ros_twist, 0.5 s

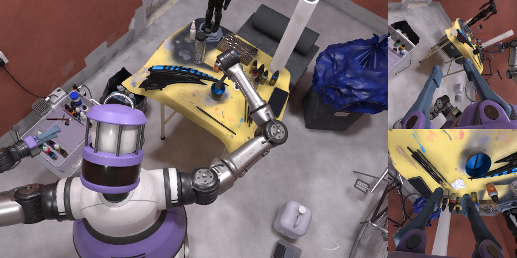R 542 -478 950, 16 -31 -94, 89 45 0, 40. L 384 282 903, 61 -72 -34, -6 -46 88, 45. Camera -224 -129 2102, 43 -11 -90, -12 -99 7

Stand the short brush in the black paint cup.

right_twist: {linear: {x: -0.076, y: -0.041, z: 0.059}, angular: {x: 0.14, y: 0.07, z: 0.01}}
right_gripper: {position: 0.040}
left_twist: {linear: {x: 0.000, y: 0.000, z: 0.000}, angular: {x: 0.00, y: 0.00, z: 0.00}}
left_gripper: {position: 0.045}
